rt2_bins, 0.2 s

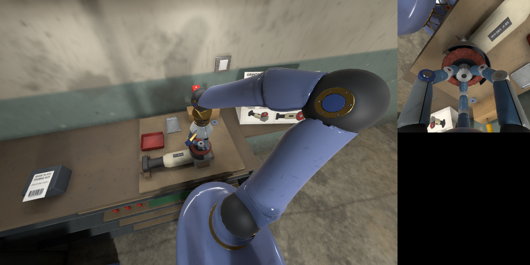R 376 29 138, 0 1 -100, 97 24 0, 27, tips 0 -21 146, 18 13 146, -20 11 146. Base. Head -14 52. Camera 14 132 695, 60 -15 -78, -25 -97 0

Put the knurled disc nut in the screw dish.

0 128 129 129 128 127 217 233 128 128 128 128 128 128 128 128 128 128 128 128 128 128
